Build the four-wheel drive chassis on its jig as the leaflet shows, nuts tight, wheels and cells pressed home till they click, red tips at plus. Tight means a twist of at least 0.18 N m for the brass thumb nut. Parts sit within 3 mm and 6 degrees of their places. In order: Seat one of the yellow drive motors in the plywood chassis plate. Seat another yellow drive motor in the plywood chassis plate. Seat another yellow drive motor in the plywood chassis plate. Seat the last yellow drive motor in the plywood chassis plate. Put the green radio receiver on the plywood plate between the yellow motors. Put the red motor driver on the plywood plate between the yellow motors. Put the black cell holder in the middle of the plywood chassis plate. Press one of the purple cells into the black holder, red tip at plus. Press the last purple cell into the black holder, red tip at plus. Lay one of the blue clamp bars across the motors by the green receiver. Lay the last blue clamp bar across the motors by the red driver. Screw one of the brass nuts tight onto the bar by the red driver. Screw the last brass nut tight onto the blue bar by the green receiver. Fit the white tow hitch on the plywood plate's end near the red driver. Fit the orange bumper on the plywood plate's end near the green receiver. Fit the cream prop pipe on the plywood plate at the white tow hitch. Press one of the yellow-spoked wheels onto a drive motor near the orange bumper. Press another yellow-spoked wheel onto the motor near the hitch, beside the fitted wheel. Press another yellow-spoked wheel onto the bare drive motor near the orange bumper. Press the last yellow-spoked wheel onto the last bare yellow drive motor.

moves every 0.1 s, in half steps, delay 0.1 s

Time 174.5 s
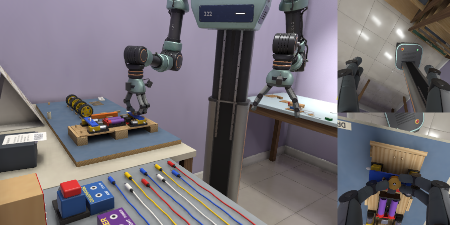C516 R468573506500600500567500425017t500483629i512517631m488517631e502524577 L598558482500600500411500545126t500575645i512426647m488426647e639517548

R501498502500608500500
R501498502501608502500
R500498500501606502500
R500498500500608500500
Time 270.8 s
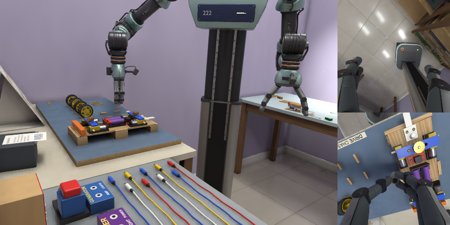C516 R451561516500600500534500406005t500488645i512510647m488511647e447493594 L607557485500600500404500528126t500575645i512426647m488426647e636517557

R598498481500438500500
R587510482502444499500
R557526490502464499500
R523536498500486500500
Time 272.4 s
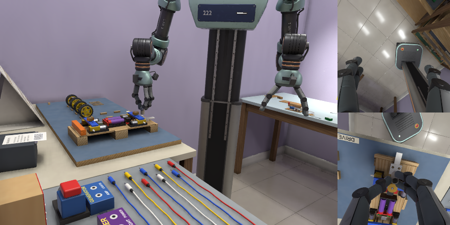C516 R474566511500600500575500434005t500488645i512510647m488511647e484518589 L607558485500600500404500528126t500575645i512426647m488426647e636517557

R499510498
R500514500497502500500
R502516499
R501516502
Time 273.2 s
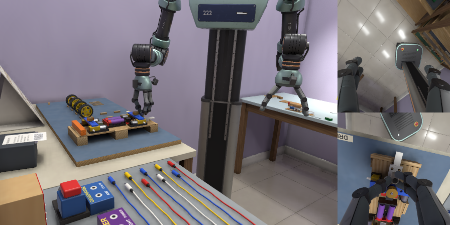C516 R474571510501600498575498434005t500488645i512510647m488511647e486518590 L607558485500600500404500528126t500575645i512426647m488426647e636517557

hold
Rt500505499i500496499m500495499
Rt500502500i500499500m500498500
Rt500499500i500501500m500501500
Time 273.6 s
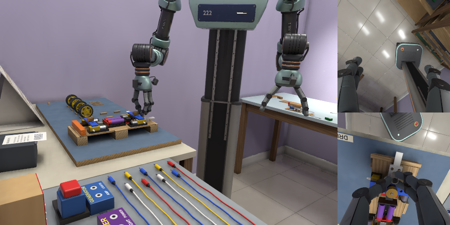C516 R474571510501600498575498434006t500488645i512510647m488511647e486518590 L607558485500600500404500528126t500575645i512426647m488426647e636517557

Rt500498499i500502499m500502499
Rt500497499i500503499m500503499
Rt500496500i500504500m500504500
Rt500488500i500513500m500513500
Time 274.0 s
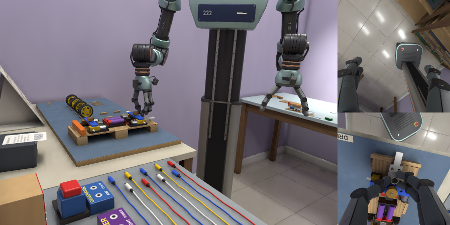C516 R474571510501600498575498434011t500485645i512513646m488513646e486518590 L607558485500600500404500528126t500575645i512426647m488426647e636517557

Rt500481500i500520500m500519500
Rt500475500i500525500m500525500
Rt500480500i500522500m500521500
Ri500514500
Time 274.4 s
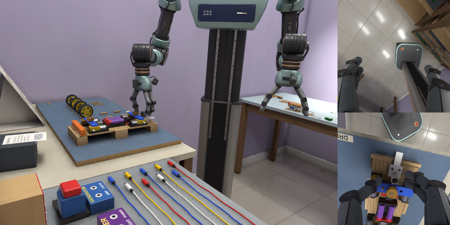C516 R474571511501600498575498434055t500463645i512535647m488535647e486518590 L607558485500600500404500528126t500575645i512426647m488426647e636517557

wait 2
Rt500498500
hold
Rt500498500
R500498500
R500496500
R498494501
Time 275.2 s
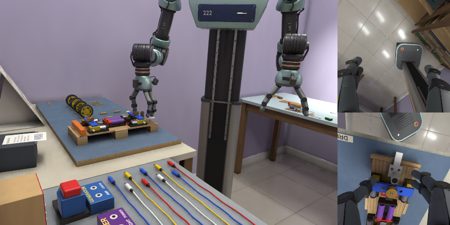C516 R474571510501600498575498433072t500455645i512544647m488544647e486518590 L607558485500600500404500528126t500575645i512426647m488426647e636517557

R498484501
R498472501
R500466500503498500500
R502466499506500501500t500501500
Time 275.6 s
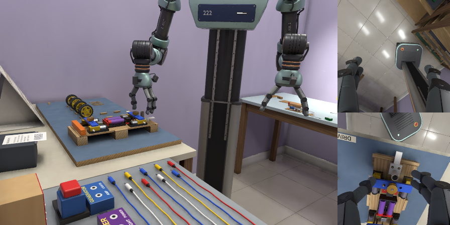C516 R474567510500600498575498434073t500454645i512544647m488544647e484517590 L607558485500600500404500528126t500575645i512426647m488426647e636517557

R503478500
R501490502
hold
hold
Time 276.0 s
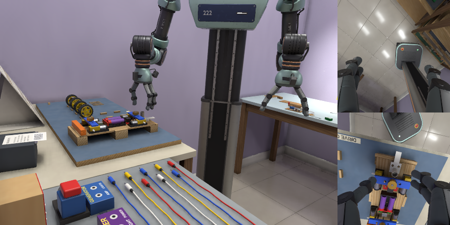C516 R474563510500600500575500434073t500454645i512544647m488544647e483518588 L607558485500600500404500528126t500575645i512426647m488426647e636517557

hold
hold
B501500496
B503502484
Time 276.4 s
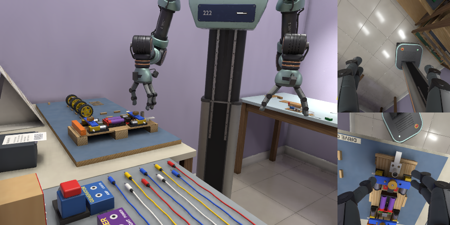C516 R474564511500600500575500433072t500454645i512544647m488544647e483518588 L607558485500600500404500528126t500575645i512426647m488426647e636517557

B507504466
B510505450
B513505439
B514506434
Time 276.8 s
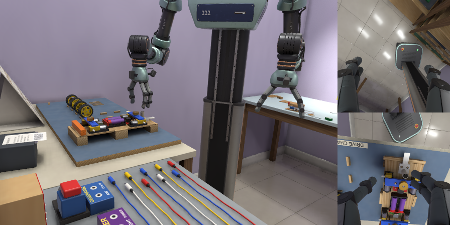C516 R469563518500600500567500426072t500454645i512544647m488544647e486518592 L599557478500600500408500538126t500575645i512426647m488426647e635517548

B514506432
B512506437
B510505448
B508503461
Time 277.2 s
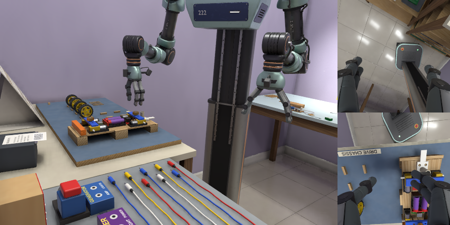C516 R462564530500600500552500414072t500454645i512544647m488544647e493518601 L582558466500600500417500555126t500575645i512426647m488426647e631517529

B504501479
hold
hold
hold
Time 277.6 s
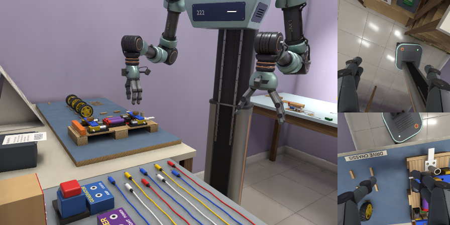C516 R461564534500600500547500412072t500454645i512544647m488544647e496518604 L577558464500600500420500560126t500575645i512426647m488426647e629517521

hold
hold
hold
hold
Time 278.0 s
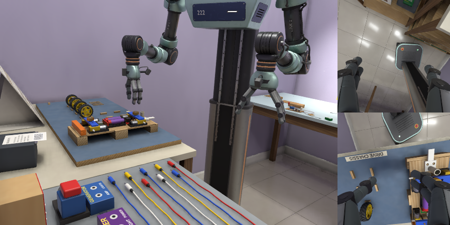C516 R461564534500600500547500412072t500454645i512544647m488544647e496518604 L578558464500600500420500559126t500575645i512426647m488426647e629517522

hold
R498498504500502500500
R479498516500510500500
R457500530500522500500
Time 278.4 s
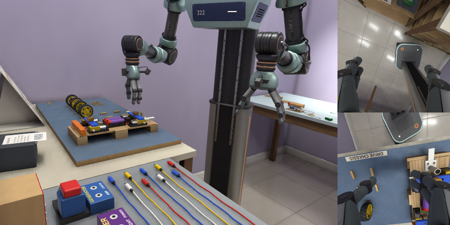C516 R460563534500600500546500411072t500454645i512544647m488544647e496517604 L578558464500600500420500559126t500575645i512426647m488426647e629517522

R432502546500534500500
R416502555500540500500
R410502557500542500500
R412502559500544500500
